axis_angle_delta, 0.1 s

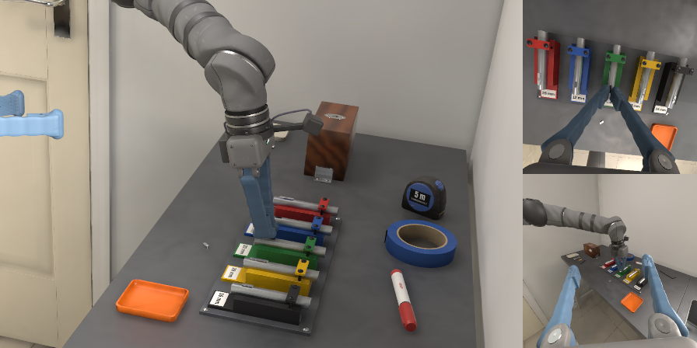R 441 -170 264, 68 73 -7, 73 -67 15, 124. L 713 20 56, 23 0 -97, 0 -100 0, 3. Camera 886 -983 620, -17 89 -42, 97 22 8

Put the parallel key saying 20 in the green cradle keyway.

right position: 0.0 0.0 0.0
left position: -0.1 0.0 -0.8; rotation: -0.93 -0.36 -0.03 0.1; gripper: 0.0
